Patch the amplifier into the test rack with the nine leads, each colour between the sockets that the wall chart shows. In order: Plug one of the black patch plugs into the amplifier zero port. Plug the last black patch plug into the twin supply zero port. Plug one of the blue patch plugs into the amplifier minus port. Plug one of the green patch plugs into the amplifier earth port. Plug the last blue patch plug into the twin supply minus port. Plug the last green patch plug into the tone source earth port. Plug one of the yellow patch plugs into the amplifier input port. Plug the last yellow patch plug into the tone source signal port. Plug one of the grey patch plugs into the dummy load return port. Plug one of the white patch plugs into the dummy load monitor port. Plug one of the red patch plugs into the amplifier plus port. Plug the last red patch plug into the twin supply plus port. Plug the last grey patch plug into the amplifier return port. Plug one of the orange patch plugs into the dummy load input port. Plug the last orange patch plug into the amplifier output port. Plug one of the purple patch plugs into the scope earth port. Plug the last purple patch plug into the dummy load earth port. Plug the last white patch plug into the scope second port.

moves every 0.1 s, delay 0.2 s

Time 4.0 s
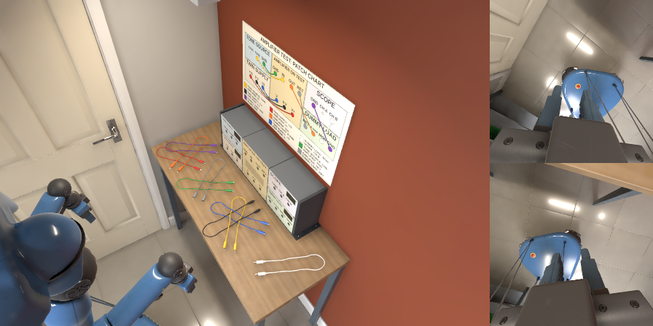C548 R449792369508599512583500444030e388752306 L341792441508599511583500444030e307752359

B543521470
B544521469
B545522469
B546521468
B545521468
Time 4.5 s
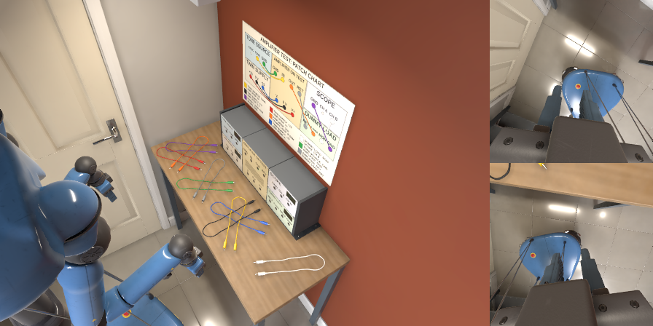C548 R455792382509599511577500436030e388752328 L355793465509599510577500436030e314752390

B545521468
B544522469
B543521470
B542520471
B541520472
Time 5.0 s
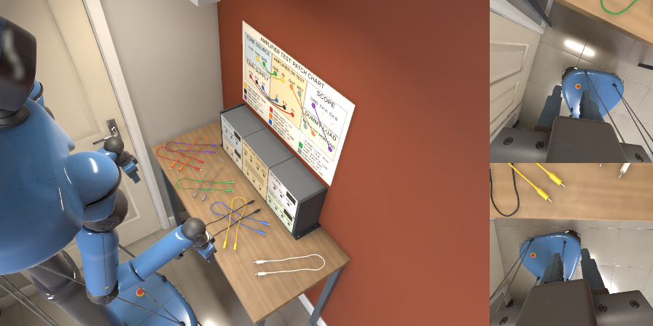C548 R465793398510599510568500426030e391752351 L377793493510599509567500426030e325752421

B539519473
B536518475
B533516476
B530515478
B528513481
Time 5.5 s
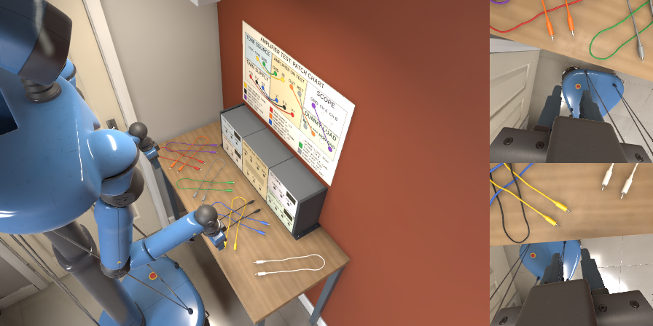C548 R474793408511599509560500420030e396752371 L395793512511599508560500420030e338752448

B525512483
B521510485
B517509488
B514507490
B510505493
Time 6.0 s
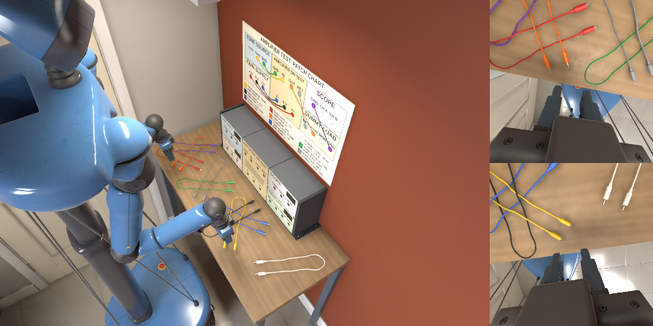C548 R481793416512599508554500416030e400752383 L411793525511599507554500416030e348752464

B506503496
hold
hold
hold
R504502511501500498500
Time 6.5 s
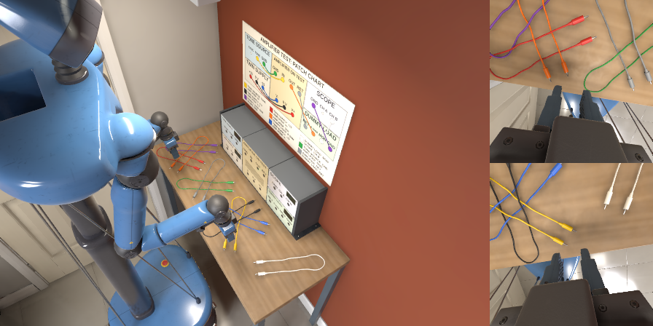C548 R483793418512599508552500415030e402752388 L415793528512599507552500415030e352752470

R509504525502500496500
R514506539503500495500
R517508549505501493500
R519509554505501492500
R520509555505500492500
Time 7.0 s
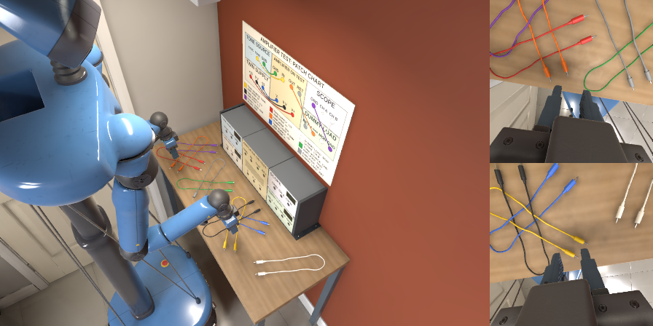C548 R487795430518598511552500415030e407753386 L414793528512599507552500415030e351752470

R520508556506500492500
R520508557506500492500
R520508557506500491500
R519510555506501491500
R517516549505500493500
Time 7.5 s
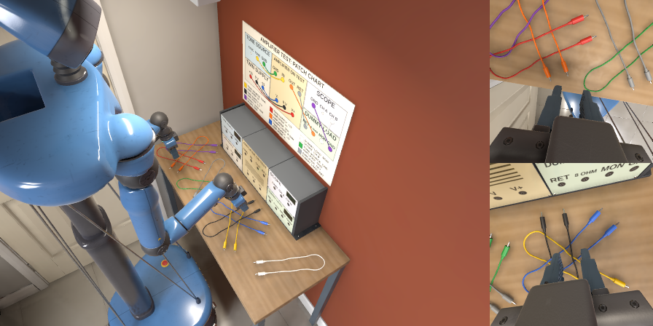C548 R499800461533592519552499414030e422756391 L414793528512599507552500415030e351752470

R515523541504500494500
R509525524503500496500
R503523509
R501514501
hold
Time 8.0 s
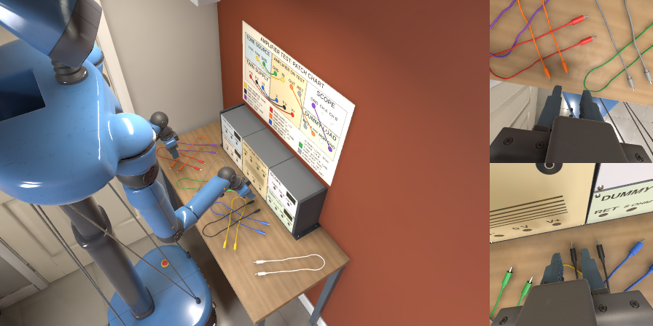C548 R506809481543587525551500414030e432755403 L414793528512599507552500415030e351752470

hold
hold
R501508499
R501517499
R501521500500501500500
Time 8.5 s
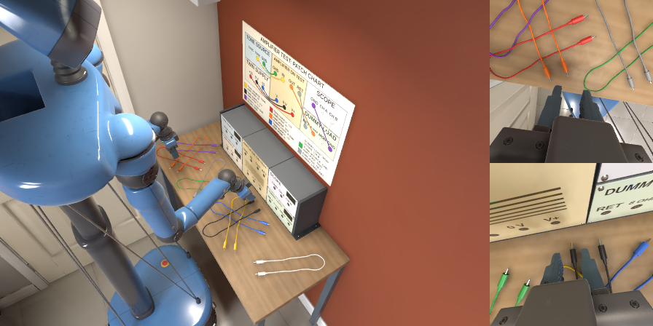C548 R506813482543587526551500414030e433755403 L414793528512599507552500415030e351752470

R501522500
R500519500
R500514500
R500507500
hold
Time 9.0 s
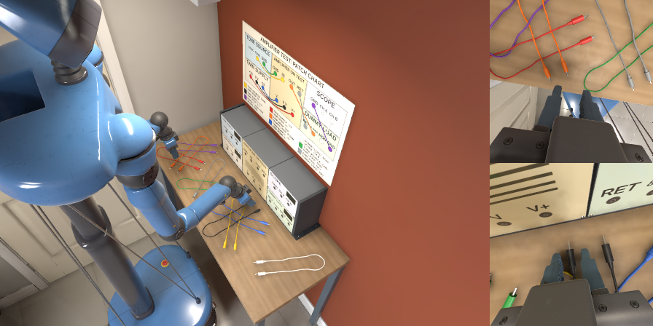C548 R507824481543587525550500414030e434755405 L414793528512599507552500415030e351752470

hold
R500500500500500500471
R500500500
hold
hold
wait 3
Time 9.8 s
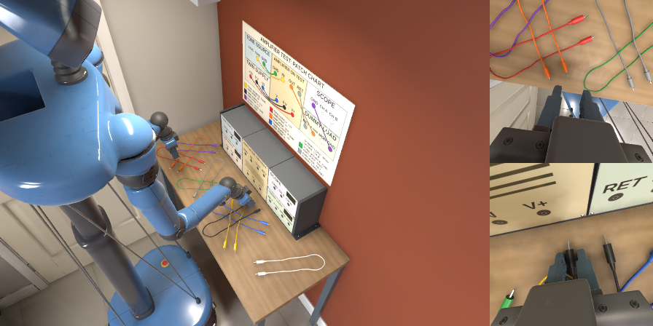C548 R507826482543587525550500414013e434755405 L414793528512599507552500415030e351752470

hold
R500487499
R498473499
R493460497
R488452497
R482449505
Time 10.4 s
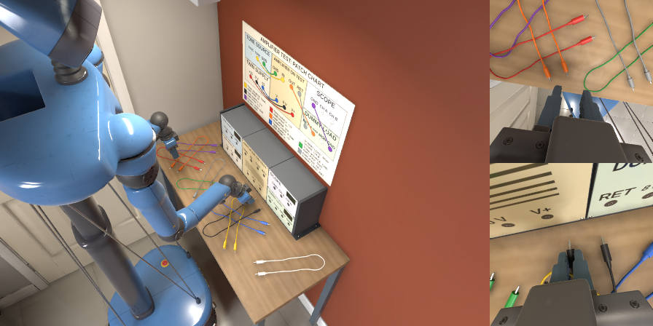C548 R506820481543587525551500414011e433755404 L414793528512599507552500415030e351752470

R477454516500499500500
R475483526
R476514532500499500500
R489533527
R503538518
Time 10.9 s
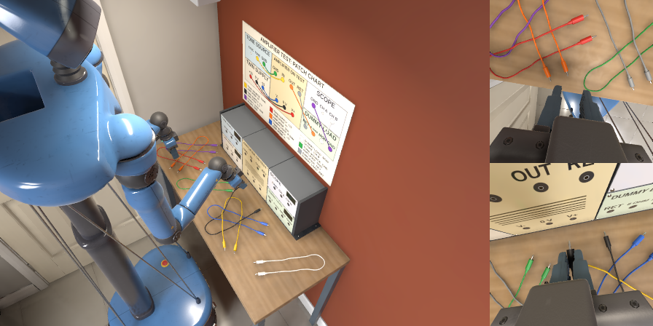C548 R496799487543587526551500414011e431755403 L414792528512599507552500415030e351752470

R512530513
R515517510
R510507505
R503502502
R500500500
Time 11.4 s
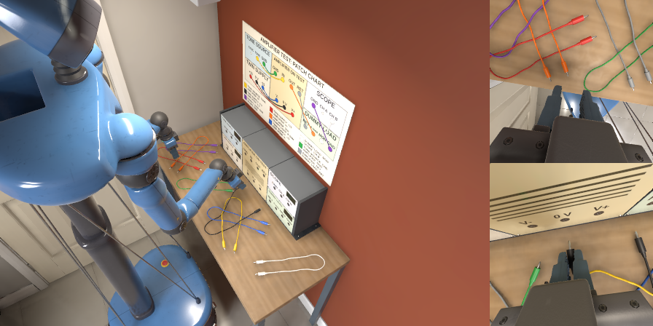C548 R497814497543587526552500414011e435754412 L414793528512599507552500415030e351752470

hold
R501500500
R507500505
R512500509500500499500
R513499509
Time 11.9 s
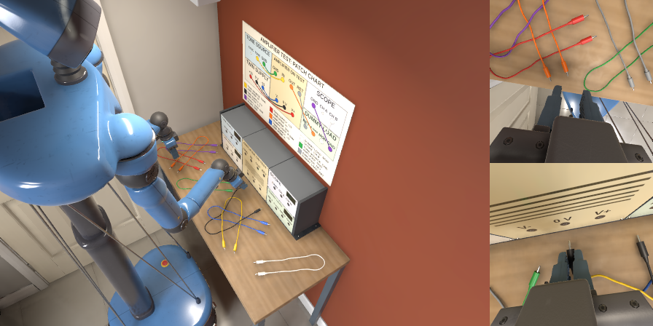C548 R498815498543586526552500414011e436754412 L414793528512599507552500415030e351752470

R510500506
R508499505
R506499504
R504499503
hold
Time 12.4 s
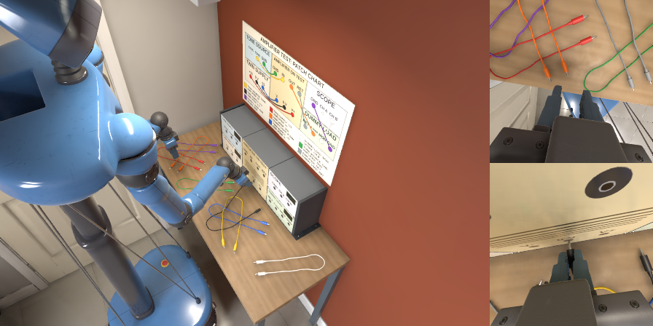C548 R504815501544586526552500414011e439752417 L414793528512599507552500415030e351752470

hold
hold
R507499504
R512499507
R515499509
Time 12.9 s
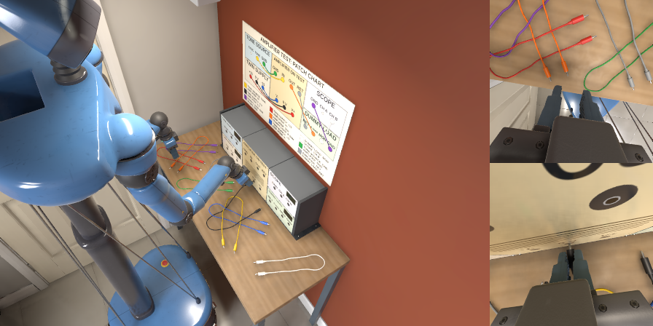C548 R505815502543586526552500414011e440752418 L414793528512599507552500415030e351752470

R518499511
R516499510
R514499508
R507499504
R500499500
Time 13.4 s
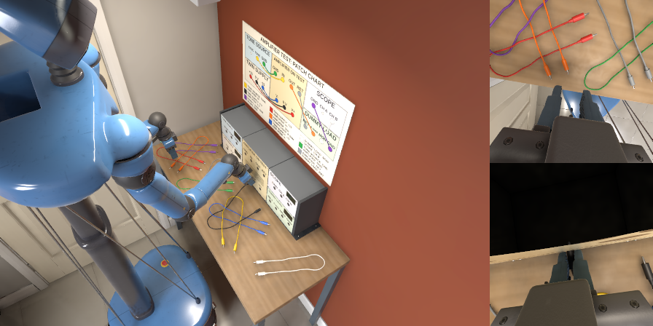C548 R507815503541588525552499415011e443750422 L413792527512599507552500415030e351752470

R499499499
R499499499
hold
hold
R499499500500500500500 B500500500
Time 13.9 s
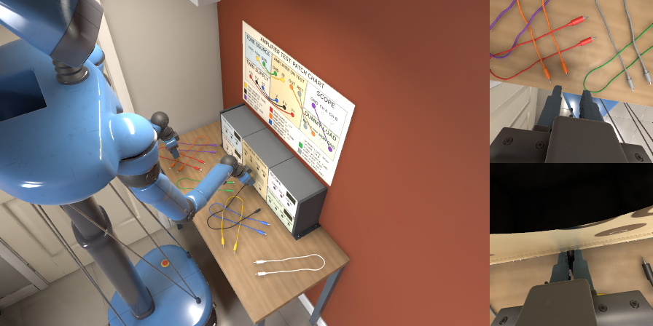C548 R507815503543586526552500415011e441752420 L415793528512599507552500415030e352752470

hold
hold
hold
R500499500500500500512
hold
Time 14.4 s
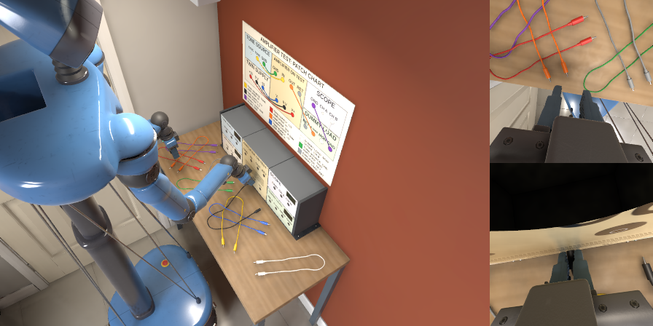C548 R507815503543586526552500414011e442751420 L415793528512599507552500415030e352752470

hold
hold
hold
hold
R499500499500500500503
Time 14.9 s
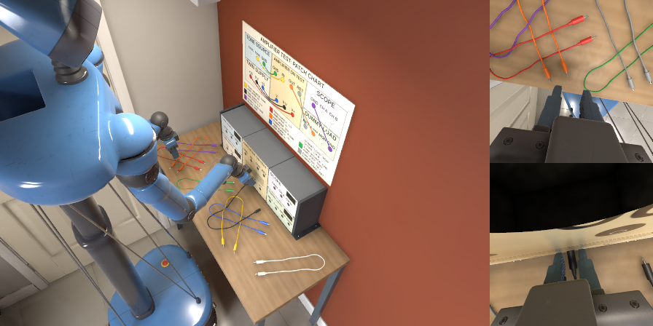C548 R507815504543586526552500414023e442751420 L415793528512599507552500415030e352752470

hold
hold
R497491498
R493480495
R488470486
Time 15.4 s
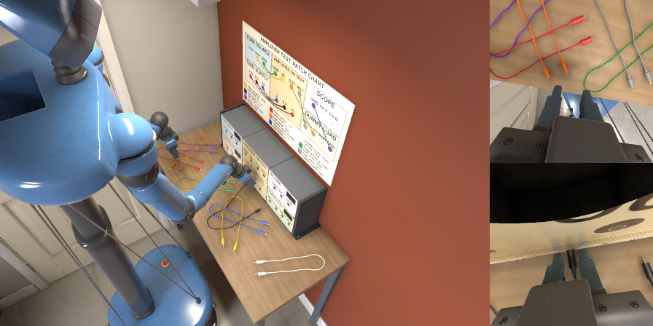C548 R507814503543586526552500414026e441751420 L415793528512599507552500415030e352752470

R484465476499500501500
R484472463498500503500
R486484451497500506500
R488492444496500507500
R489495443495500507500
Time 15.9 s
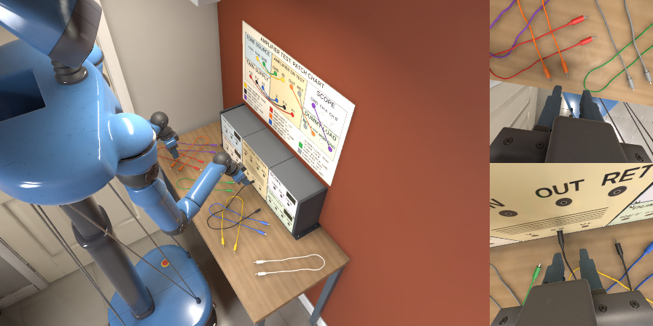C548 R499799490540588525552500415026e435754410 L415793528512599507552500415030e352752470

R488496443495500507500
R488496443495499507500
R488496443495499506500
R488496442495500506500
R488496442495500507500
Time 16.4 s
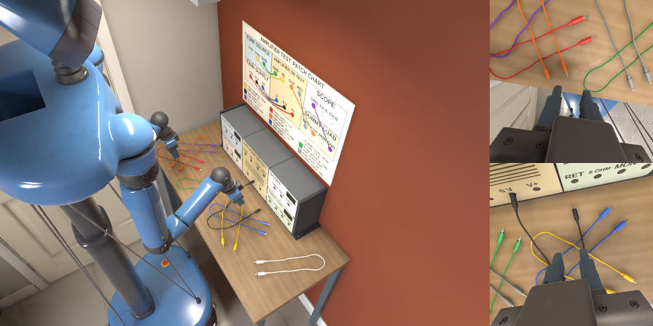C548 R493796462529594519553500415026e424756393 L415793528512599507552500415030e352752470

R488495443495500507500
R488496445495500507500
R489496449495500506500
R491497459496500505500
R494498470497500504500
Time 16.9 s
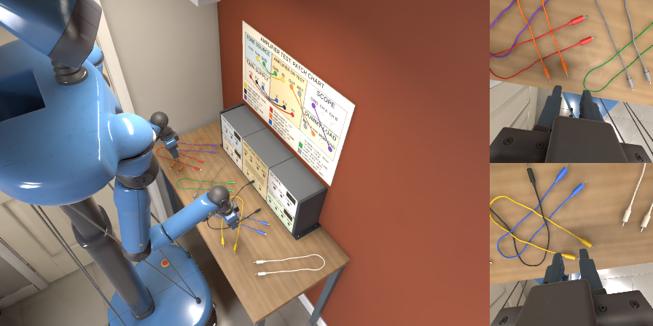C548 R486793429516598511554500416026e409753385 L415793528512599507552500415030e352752470

R497499484
R499500495
hold
hold
hold
B500505500
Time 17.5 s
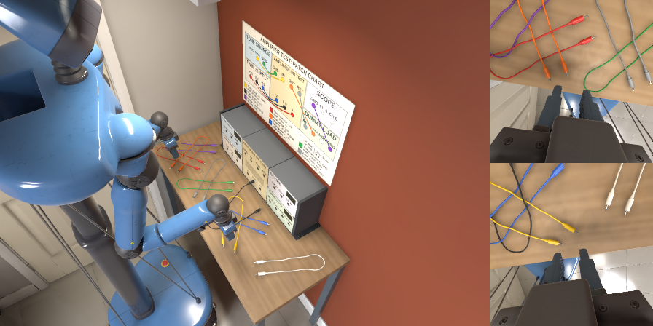C548 R483792418512599508554500416026e403752388 L415793528512599507552500415030e352752470

B500516499
B501529497
B501540497
B501545497
B500544497
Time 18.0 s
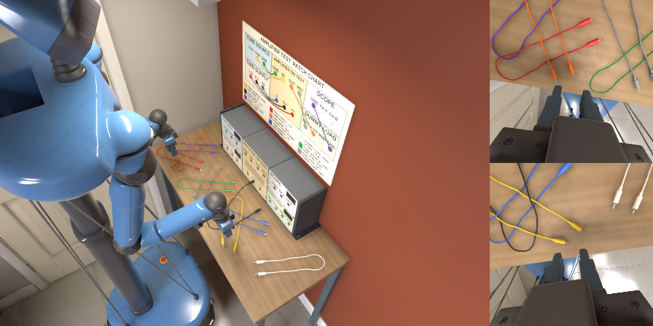C548 R480793424511599508553501415026e400752393 L412792534511599508552501414030e348752475

B500538497
B500528498
B501515499
hold
hold
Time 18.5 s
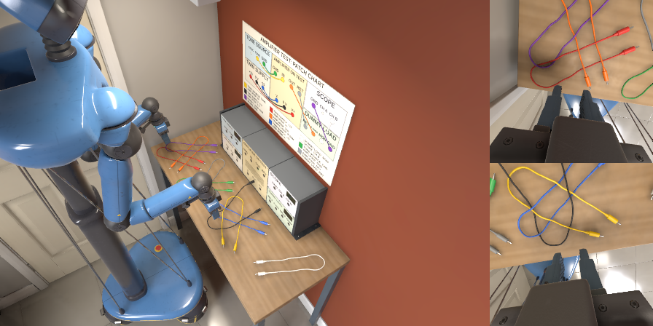C548 R467792443512599507552499415026e388752411 L400793554512599506551499414030e338752495

hold
hold
hold
hold
hold
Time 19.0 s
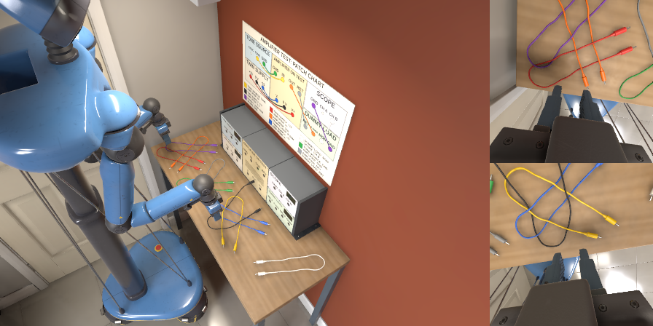C548 R469793441512599508552500415026e388752412 L402792552511599507551500414030e338752495

hold
hold
hold
R508502505501499498504
R517504511502497496500
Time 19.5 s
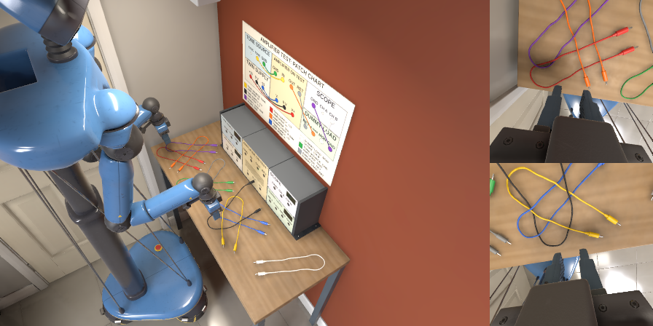C548 R468793442512599507552500415026e387752412 L401793553512599507551500414030e337752495

R527506517504495495500
R535508521505494494500
R540509523505493492500
R542509525506493492500
R542509525507493492500
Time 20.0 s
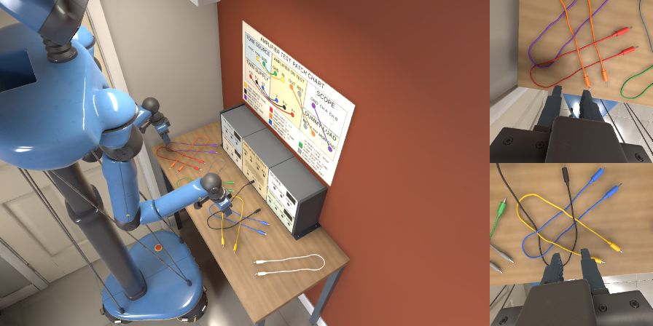C548 R482796450520597515559500419030e395754415 L401793553512599507551500414030e337752495

R542509525507493492500
R542509525507493492500
R541511525508493492500
R533519521507494493500
R524525515504495495500
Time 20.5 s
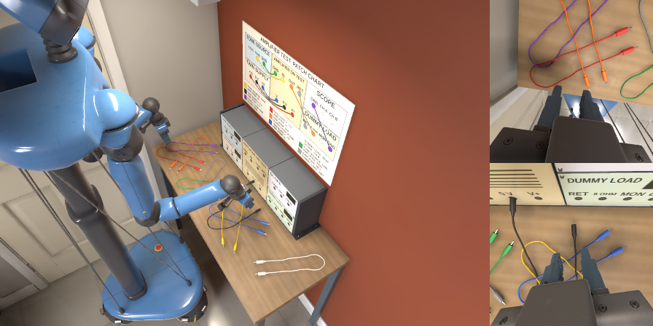C548 R505801464531590530569500428030e410756420 L401793553512599507551500414030e337752495

R513525508
R504520503501499499500
R499511500
hold
hold
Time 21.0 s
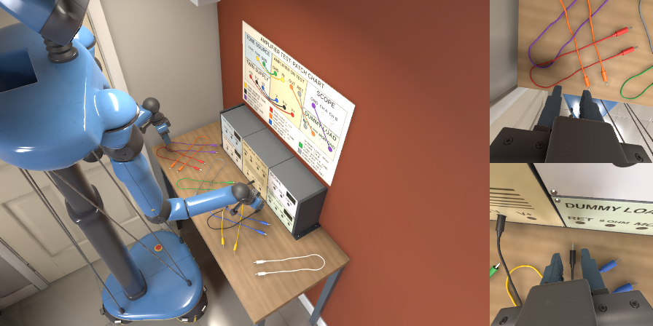C548 R514813469534587537574500432030e419755423 L401793553512599507551500414030e337752495

R500500500
R500501500500501500500
R500507500498505502500
R499513500496509504500
R499517501496511505500
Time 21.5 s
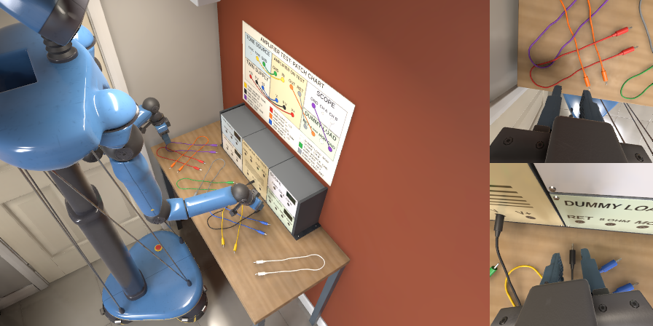C548 R514814469534587536573500431030e419756423 L401793553512599507551500414030e337752495

R500520501496511504500
R500520501498507503500
R499517500499503501500
R500509500
R500502500500500500500
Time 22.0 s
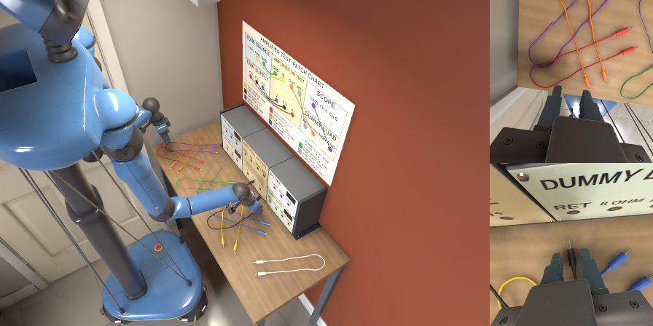C548 R514824470533591525560500420030e422755425 L401793553512599507551500414030e337752495

hold
R499500499500500500470
hold
R500500500
hold
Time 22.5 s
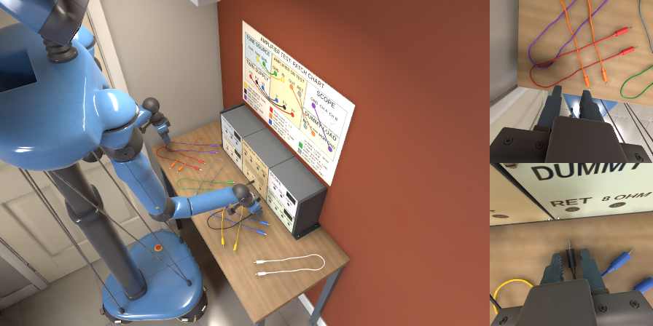C548 R514825469533591525560500420030e422755425 L401793553512599507551500414030e337752495

hold
hold
hold
hold
R500488500
R499474499
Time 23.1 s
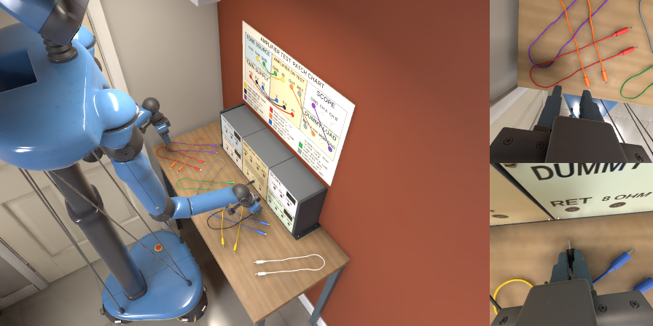C548 R514825469533591525560500420011e422755425 L401793553512599507551500414030e337752495

R496461497
R493451495
R491446494
R489444495500501500500
R485445503
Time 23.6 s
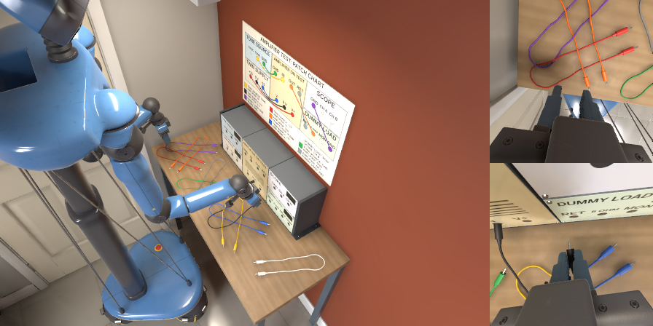C548 R512806468533591525560500420011e419755424 L401793553512599507551500414030e337752495

R480449514500501500500
R476459527501502499500
R473468537
R470477545501501499500
R470485548502502499500
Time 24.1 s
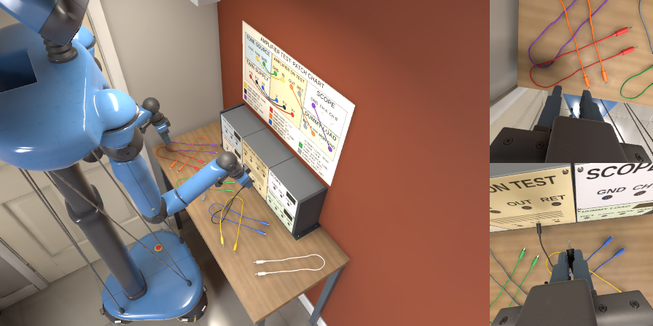C548 R501780475535590524558500418011e417756423 L401793553512599507551500414030e337752495

R470493549502502499500
R470500550502501498500
R470510549502501498500
R471519546502501499500
R473527544502501499500
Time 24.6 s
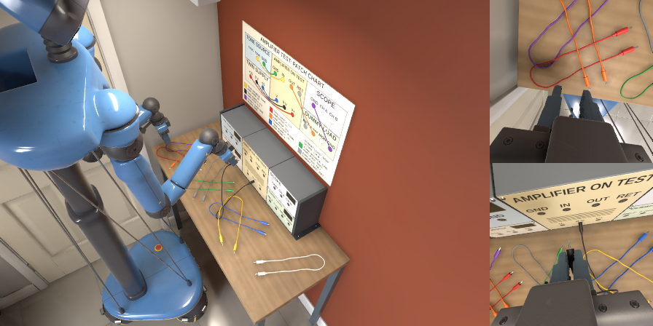C548 R485775502539589525555500417011e418755428 L401793553512599507551500414030e337752495

R475532541501501499500
R476535540501501499500
R476536539502501499500
R477538538502501499500
R481539535501501499500
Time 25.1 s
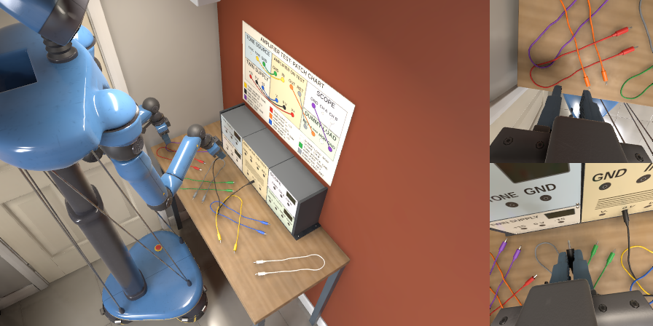C548 R471792525542587526553500415011e418754436 L401793553512599507551500414030e337752495

R494539528
R507537519
R514528513
R515517509
R510508505
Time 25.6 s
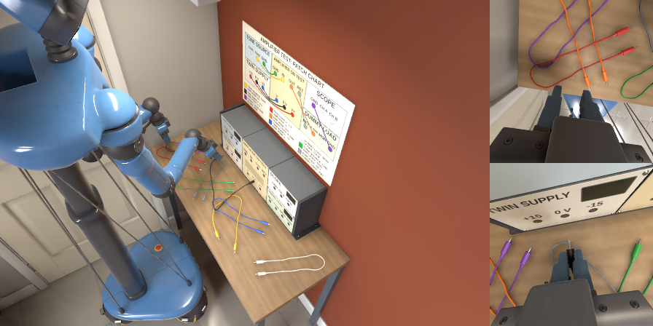C548 R467812541543586526551500414011e420751448 L401793553512599507551500414030e337752495

hold
hold
hold
hold
hold
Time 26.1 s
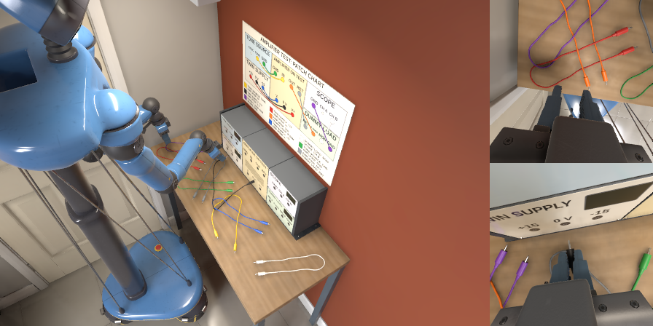C548 R471815543543586526552500414011e422750452 L401793553512599507551500414030e337752495

R508499505
R514499509499500501500
R513499509
R510500506
R508500505
